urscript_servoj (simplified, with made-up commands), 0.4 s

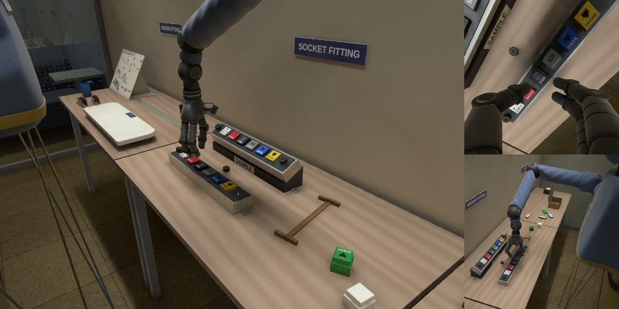R joints 90 21 -118 113 -64 -11 -34, 603 -26 911, 0 0 -100, -84 -55 0, 41, tips 0 -32 177, 15 31 178, -15 31 178. Torso joints 870. Base. Camera 92 -992 1396, 51 75 -43, 82 -58 -4
servoj([1.5720, 0.3699, -2.0533, 1.9703, -1.1230, -0.1883, -0.5906])
rq_move(187)
set_thumb([0.000, -0.032, 0.177])
set_index([0.015, 0.031, 0.178])
set_middle([-0.015, 0.031, 0.178])
set_torso([0.870])
set_base([0.000, 0.000, 0.0000])

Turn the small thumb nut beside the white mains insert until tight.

servoj([1.4897, 0.3585, -2.0743, 1.9230, -1.0935, -0.2558, -0.4046])
set_thumb([0.000, -0.033, 0.177])
set_torso([0.865])
set_base([0.000, 0.000, 0.0005])
